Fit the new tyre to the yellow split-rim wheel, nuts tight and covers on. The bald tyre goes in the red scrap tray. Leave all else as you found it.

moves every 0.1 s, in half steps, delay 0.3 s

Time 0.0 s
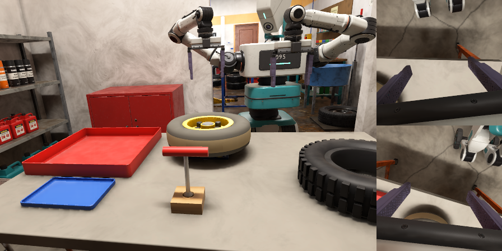C517 R519530533500600500600500501128e487476600 L602540502500600500600500501128e675490510

hold
B500500498
B500500493
B500500486
B500500478
B500500471
R499500502 B500500465
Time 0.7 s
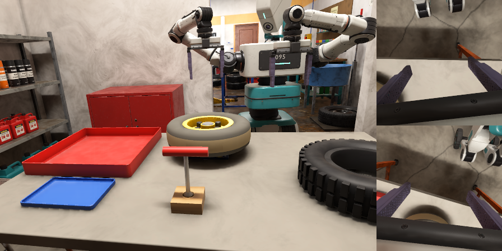C517 R518530534500600500600500500128e487476601 L601540502500600500600500500128e674490509

B500500459
L497500501 B500500453
B500500447
B500500442
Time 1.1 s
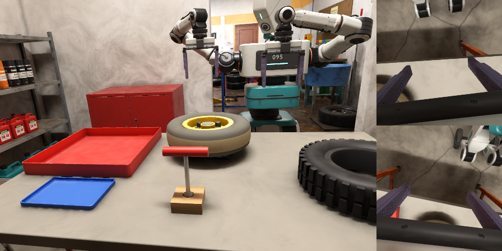C517 R513530544500600500599500490128e488476612 L592540503500600500599500490128e666490504

B500500437
R499500502 B500500432
B500500429
B500500426
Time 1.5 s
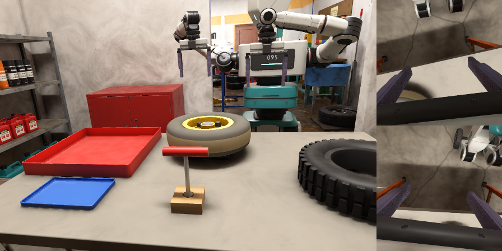C517 R505530564500600500596500471128e494476637 L574540509500600500596500471128e646490495

B500500423
B500500421
B500500419
B500500418
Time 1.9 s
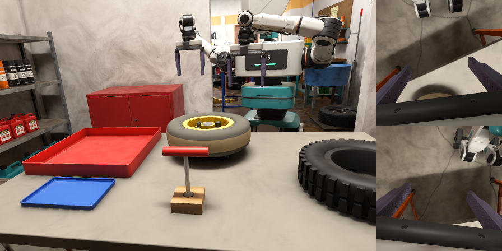C517 R501530589500600500586500449128e507476663 L555540520500600500586500450128e622490489

B500500419
B500500419
B500500420
B500500422
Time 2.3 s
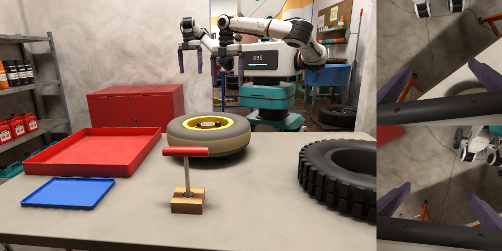C517 R503530617500600500571500429128e528476687 L538540536500600500571500429128e595490490

B500500424
B500500426
B500500430
B500500434
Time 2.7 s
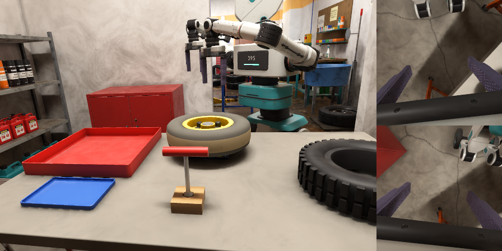C517 R511530643500600500551500414128e553476704 L526540555500600500552500414128e570490497

B500500439
B500500444
B500500449
B500500455
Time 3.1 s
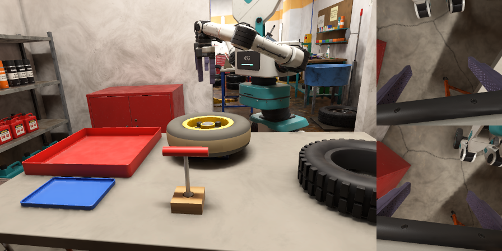C517 R523530662500600500533500405128e577476714 L520540574500600500533500405128e550490507

R498500499 B500500461
B500500467
B500500474
B500500481
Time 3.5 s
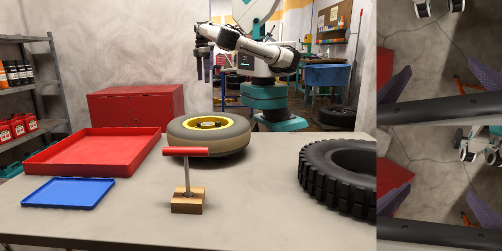C517 R533530673500600500520500402128e591476717 L518540586500600500520500402128e541490515

L499500497 B500500488
R499500497
B504500503
B513500510
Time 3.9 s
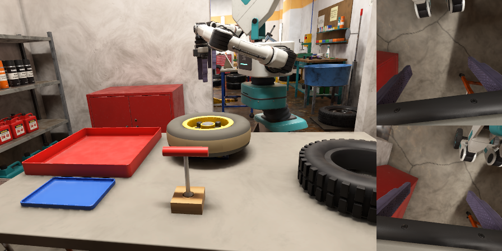C517 R539530679500600500512500401128e602476718 L517540593500600500513500401128e534490522

B523500516
B533500523
B541501529
L499500497 B548502535
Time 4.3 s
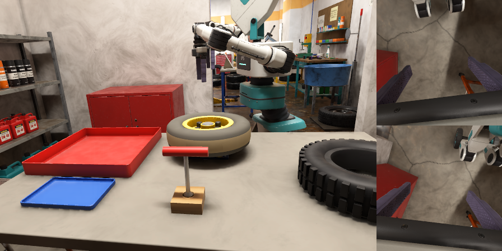C517 R532530676500600500515500401128e593476717 L512540590500600500515500401128e530490519

B554502539
B560502543
R498500499 B564503545
B566503547
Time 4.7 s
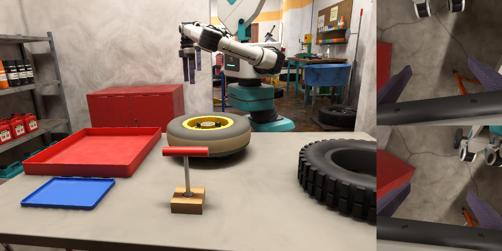C517 R503530663500600500525500403128e560476711 L493540575500600500526500403128e518490507

B566503548
B565503548
R500500500 B563503546
B560502543
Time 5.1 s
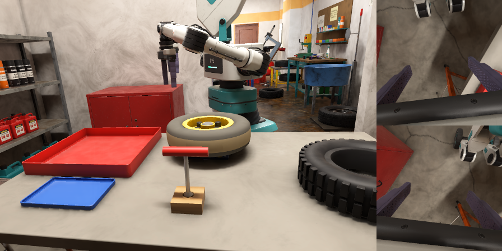C517 R465530641500600500539500408128e514475696 L468540553500600500539500408128e503490489

B555502539
B549502535
B541501530
L502500501 B533501524
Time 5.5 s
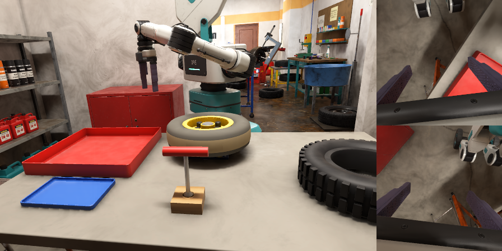C517 R437530618500600500550500413128e483475682 L450540531500600500550500413128e495490474

B524500517
R503500503 L501500503 B514500510
B505500505
B500500506
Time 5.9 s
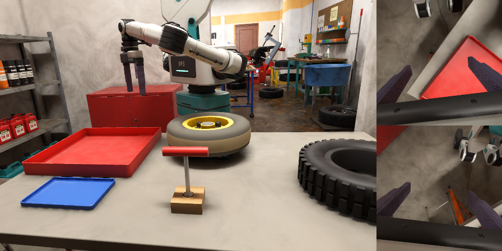C517 R418530600500600500557500418128e457475666 L439540514500600500557500418128e488490460

L502498501 B500500512
B502500521
R499500497 B503500529
R499500497 L501500498 B503500537
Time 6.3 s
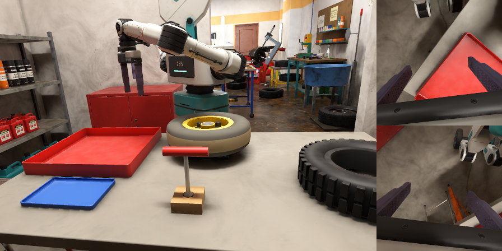C517 R416530597500600500559500419128e451476662 L439540512500600500559500420128e487490457

B503500545
B503500552
B503500558
R501500498 B504500563
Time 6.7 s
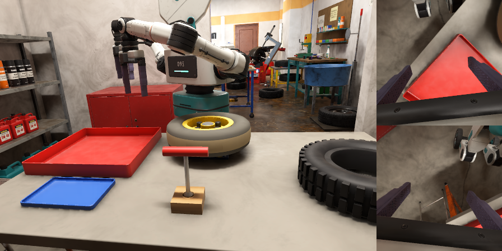C517 R411530584500600500568500427128e438476652 L444540502500600500568500427128e499490454

L501500498 B504500568
B505501572
B505501575
B505500578
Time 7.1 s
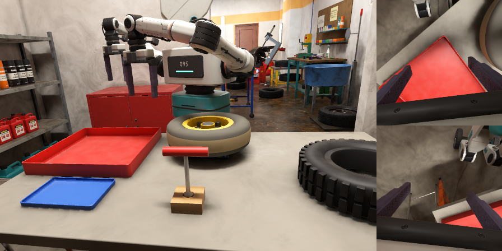C517 R407530561500600500581500442128e420475634 L455540487500600500581500442128e519490451

B504500580
B504500580
B505501579
B505501579
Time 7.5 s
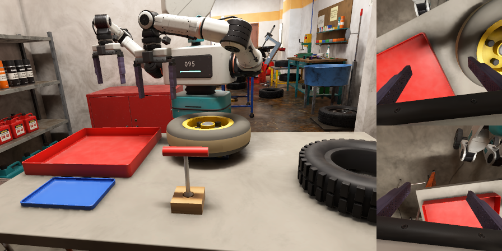C517 R408531532500600500593500463128e404475606 L473540472500600500593500463128e543490452

B505500577
R500498500 B504500574
B504500570
R500500500 B504500566
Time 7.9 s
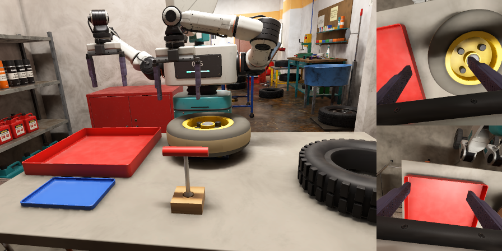C517 R417530505500600500599500487128e394475575 L494540462500600500599500487128e567490460

B504500561
B504500555
B503500548
B502500541
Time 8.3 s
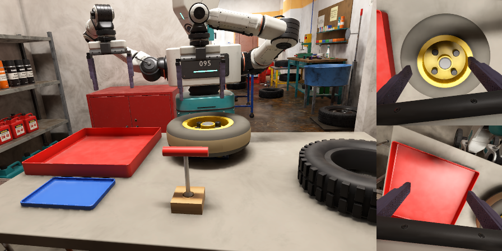C517 R429530483500600500600500507128e392475548 L513540458500600500600500508128e585490471

R499500502 L497500501 B502500533
B502500525
B501500517
R497500501 B500500509
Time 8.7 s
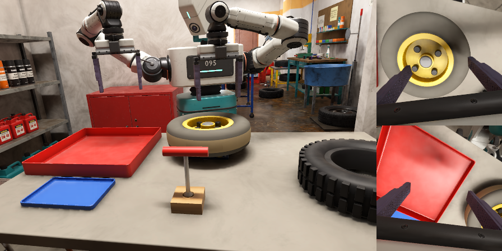C517 R438530472500600500598500520128e393475531 L525540457500600500598500521128e595490479

hold
hold
hold
hold
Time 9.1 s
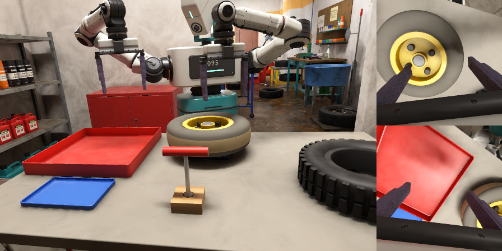C517 R441530469500600500597500524128e394476527 L528540458500600500597500524128e597490482

hold
L513498499e512490507
L529498497500498500500e527478518
L556494495500494500500e547488521
L581490492500492500500e565500526
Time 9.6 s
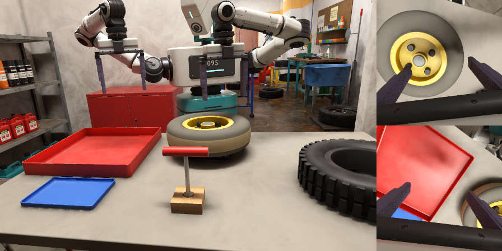C517 R441530469500600500597500524128e394476527 L528540458500600500597500524128e597490482

L597490490500488500500e574500535
L606490489500486500500e576488546
L610490489500484500500e572490551
L610488489501482498500e565502548
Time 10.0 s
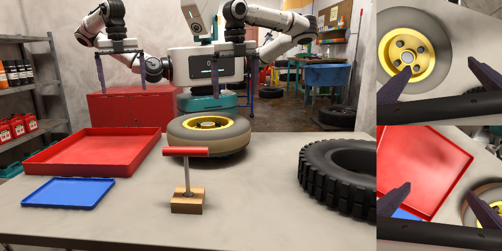C517 R441530469500600500597500524128e394476527 L543538456500600500596500529128e612487489

L608488490501482498500e558510543
L609488488501482498500e551498549
L610490489501482498500e543490552
L606488489500484500500e539500546
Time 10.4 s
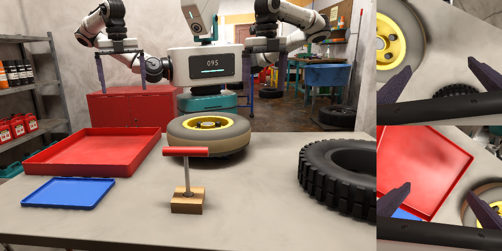C517 R441530469500600500597500524128e394476527 L567536454500600500591501541128e627487500

L599490491500488500500e531508534
L590492491501490498500e522500531
L564492492499494497500e512490524
L536494495499496497500e505490515
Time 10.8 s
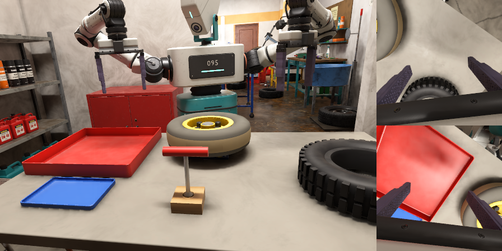C517 R441530469500600500597500524128e394476527 L591533452499600500585501552128e636488510

L516498498
hold
hold
hold
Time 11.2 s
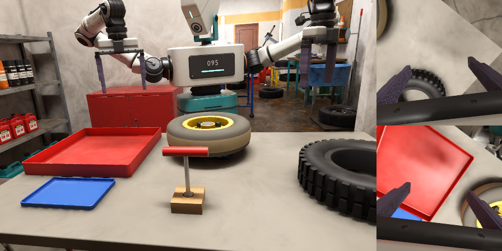C517 R441530469500600500597500524128e394476527 L604532451500600500583500556128e638486514

L500500500
hold
hold
hold
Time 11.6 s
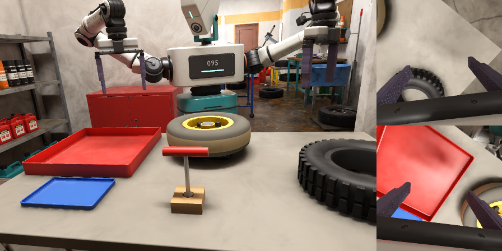C517 R441530469500600500597500524128e394476527 L604532450500600500583500556128e638486514

Re496506494
hold
hold
hold
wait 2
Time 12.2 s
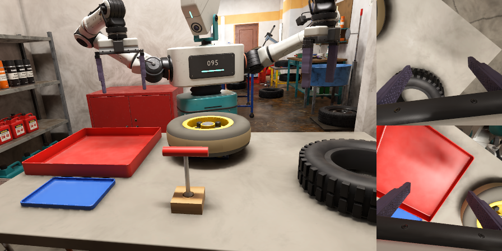C517 R441530469500600500597500524128e393476526 L604532450500600500583500556128e638486514

R500500500499502497500
hold
R500498500498504495500
R500498500496504494500e489522506
R500498500497506492500
R500498500497506490500e487526505
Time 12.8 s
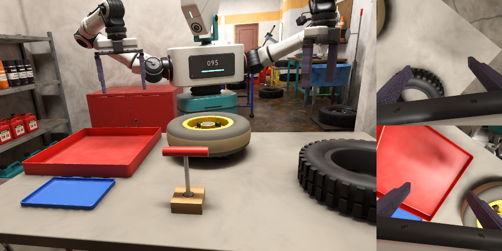C517 R441530469502600499597499522128e393478527 L604532450500600500583500556128e638486514

R502498501496506490500e483534504
R504498500496506490500e483534504
R506498500496508488500e484536502
R507498499495508487500e485542500
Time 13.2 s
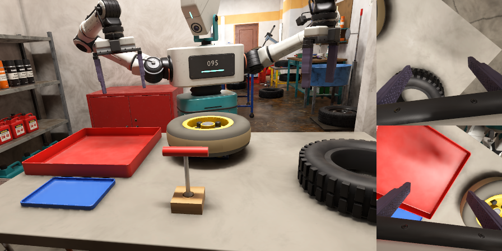C517 R441530469509600496598492518128e389485528 L604532450500600500583500556128e638486514

R510498497495506487500e484544496
R512498496495504485500e486544492
R514496497495504485500e487546488
R517494496495502485500e489548480
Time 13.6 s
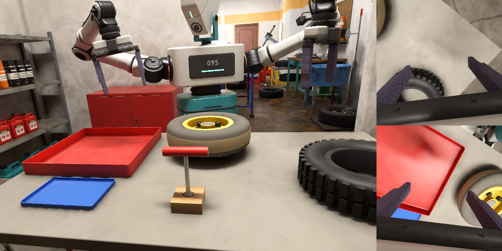C517 R442529469518598491598483513128e386494528 L604532450500600500583500556128e638486514

R521492496497502486500e489546474
R522490494496500488500e492538471
R524490495494498489500e497536466
R526488493494498489500e499534461
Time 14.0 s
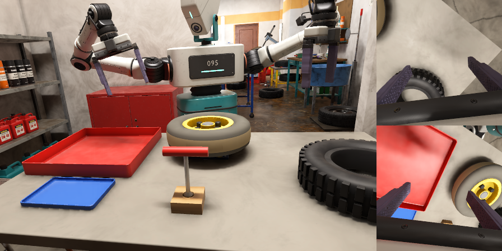C517 R446528468529595487595472512128e383504524 L604532450500600500583500556128e638486514

R528486494495498491500e498532456
R528482494494496493500e501522455
R529480497493496495500e504512454
R529478497495496496500e504506454
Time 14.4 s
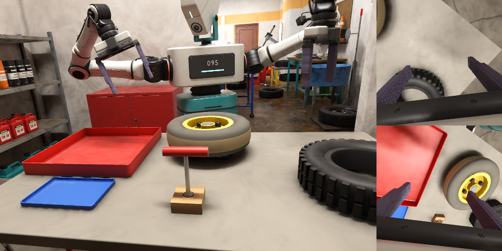C517 R451525467538591484592464514128e383512516 L604532450500600500583500556128e638486514

R529478497494496498500e508498454
R527476498493496501500
R525476502490496504500
R526474500491496505500e514476460 Le500500500
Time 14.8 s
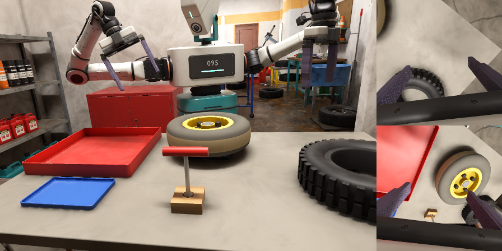C517 R457522466541589481591462518128e384513508 L604532450500600500583500556128e638486514

R537480494494494510500e521456453
R552492483498490516500e537442431
R562512476504486521500e544446425
R564530474510482519500
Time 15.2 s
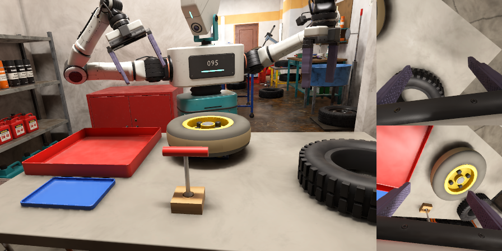C517 R464516466539589477591466523128e388507495 L604532450500600500583500556128e638486514

R565536479510482517500
R563542484508482516500
R560544490508482516500
R557544493507484516500
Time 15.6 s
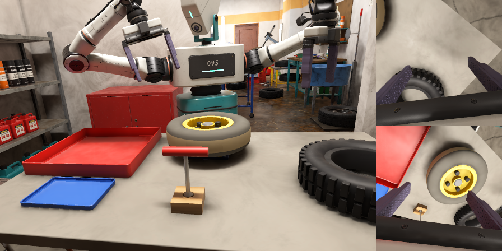C517 R477519461527595484592480533128e400497478 L604532450500600500583500556128e638486514

R554542496505484515500
R548542500505486513500
R543540505504488510500
R539538505504488510500
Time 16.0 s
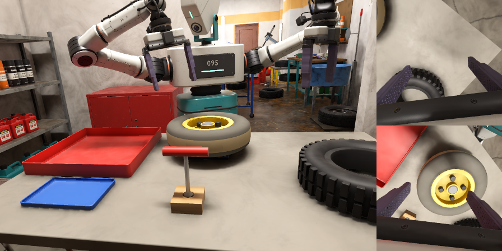C517 R489528459516598492590489543128e410494468 L604532450500600500583500556128e638486514

R534534507503488508500
R530530506501490507500
R523526507501492507500
R519520506502494505500
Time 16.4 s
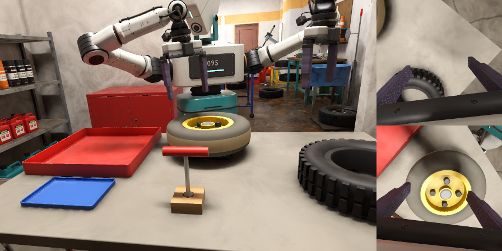C517 R500538460506600498585496552128e425493458 L604532450500600500583500556128e638486514

R516516504501494503500
R509512504501496503500
hold
hold
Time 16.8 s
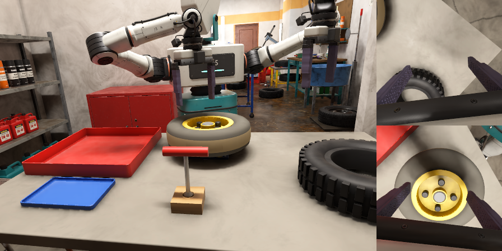C517 R505543461501600500582499557128e431493455 L604532450500600500583500556128e638486514

R500502500500500500460
R500508500500500500460
R500516500500500500460
R500520500
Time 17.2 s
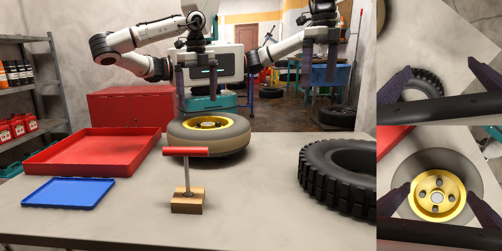C517 R506545462500600500581500558128e433494454 L604532450500600500583500556128e638486514

R500522500501500498460
R500520500501500498460
R501518498500500500460
R503510499498500499466
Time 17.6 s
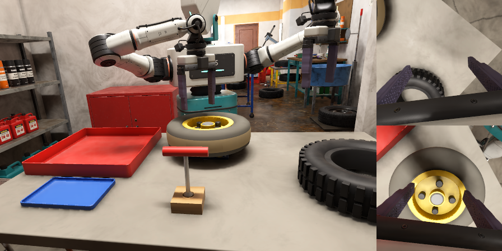C517 R506548462500600500581500558089e433496454 L604532450500600500583500556128e638486514

hold
R499500502500500500500
hold
hold
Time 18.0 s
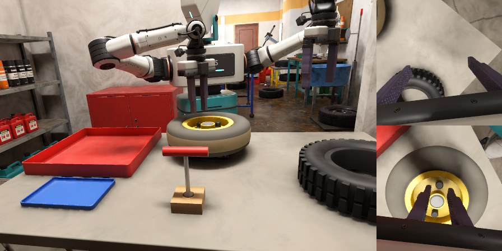C517 R506551461501600500581500558032e432497453 L604532450500600500583500556128e638486514

hold
R500512500
R500526500
R499546497e496514498
R499558497
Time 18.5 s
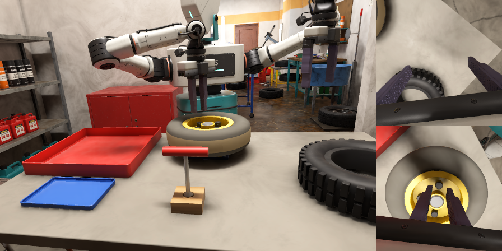C517 R506552462501600500581500558032e432498453 L604532450500600500583500556128e638486514

R500548500
R500532500
R500516500
hold
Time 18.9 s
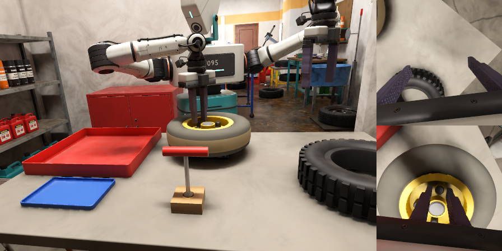C517 R506563461500600500581500558032e432502453 L604532450500600500583500556128e638486514

hold
R500500500499500502484
hold
hold
hold
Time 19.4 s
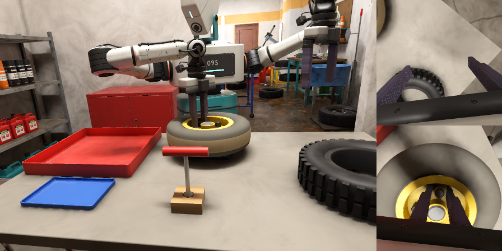C517 R506565461501600500581500558032e431503452 L604532450500600500583500556128e638486514

hold
hold
hold
R500500500500500500494
